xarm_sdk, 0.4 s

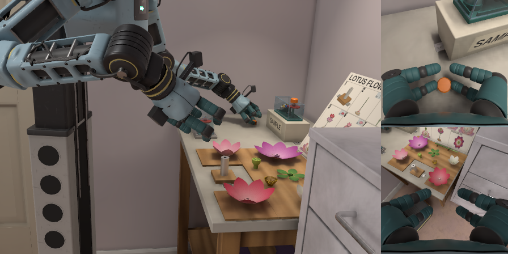R 298 -330 1002, 56 49 -67, 66 -75 0, 41, tips 19 -28 113, 19 28 113, -19 28 113, -19 -29 113. L 508 497 794, 76 -11 -64, -15 -99 0, 12, tips 19 15 106, 19 -13 106, -19 -19 108, -19 18 108. Base. Camera 304 -1040 1218, -5 96 -29, 100 6 4
right.set_servo_cartesian([298.0, -330.4, 1002.1, 179.7, -47.9, 41.6])
right.set_gripper_position(309)
right.move_thumb(18.6, -28.5, 112.7)
right.move_index(18.6, 28.4, 112.6)
right.move_middle(-18.6, 28.3, 112.5)
right.move_ring(-18.6, -29.0, 113.1)
left.set_servo_cartesian([508.5, 497.1, 794.2, -179.7, -50.1, -9.0])
left.set_gripper_position(92)
left.move_thumb(18.6, 15.0, 106.5)
left.move_index(18.6, -13.3, 105.8)
left.move_middle(-18.6, -18.9, 108.3)
left.move_ring(-18.6, 18.1, 108.2)
base.move(0.0, 0.0, 0.0)

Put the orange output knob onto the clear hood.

right.set_servo_cartesian([298.0, -330.3, 1002.1, 179.7, -48.0, 41.6])
right.set_gripper_position(307)
right.move_thumb(18.6, -28.6, 112.8)
right.move_index(18.6, 29.0, 112.6)
right.move_middle(-18.6, 28.3, 112.4)
right.move_ring(-18.6, -29.1, 113.2)
left.set_servo_cartesian([508.1, 497.1, 798.7, -179.7, -50.1, -9.0])
left.set_gripper_position(67)
left.move_thumb(18.6, 14.2, 105.7)
left.move_index(18.6, -10.5, 104.3)
left.move_middle(-18.6, -10.9, 103.5)
left.move_ring(-18.6, 10.1, 103.5)
